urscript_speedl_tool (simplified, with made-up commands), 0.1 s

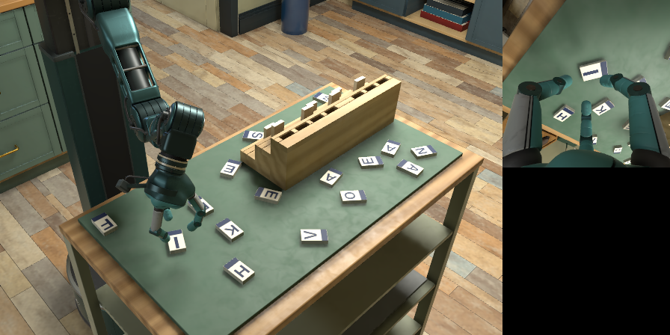R -161 834 829, 0 100 6, 48 -6 88, 51, tips 0 -34 152, 29 17 153, -29 17 153. Base. Camera 1776, 0 63 78, 100 0 0

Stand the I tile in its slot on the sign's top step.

speedl(in_tool([0.006, 0.008, 0.037, -0.35, 0.45, 0.55]), a=5)
rq_move(168)
set_thumb([0.000, 0.000, 0.000])
set_index([0.000, 0.000, 0.000])
set_middle([0.000, 0.000, 0.000])
set_base([0.000, 0.000, 0.00])
